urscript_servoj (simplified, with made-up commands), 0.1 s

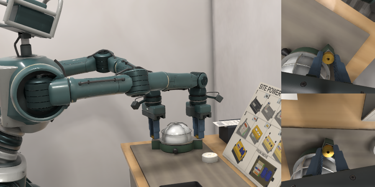R joints 92 1 -107 31 -74 83 21, 632 -94 66, 0 0 -100, 12 -99 0, 24. L joints 97 7 -105 79 99 -77 78, 479 -20 65, 1 0 -100, -13 99 0, 24. Torso joints 310. Base. Camera -58 -1662 545, 28 94 -18, 95 -29 -5
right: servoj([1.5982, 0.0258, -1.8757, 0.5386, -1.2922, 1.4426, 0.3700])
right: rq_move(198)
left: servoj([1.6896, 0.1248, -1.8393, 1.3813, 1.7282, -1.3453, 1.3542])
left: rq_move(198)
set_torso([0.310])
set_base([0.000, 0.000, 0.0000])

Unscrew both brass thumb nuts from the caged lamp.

right: servoj([1.5963, 0.0259, -1.8684, 0.5350, -1.2993, 1.4454, 0.2714])
right: rq_move(163)
left: servoj([1.6808, 0.1281, -1.8264, 1.3806, 1.7246, -1.3528, 1.4486])
left: rq_move(163)
set_base([0.000, 0.000, 0.0001])
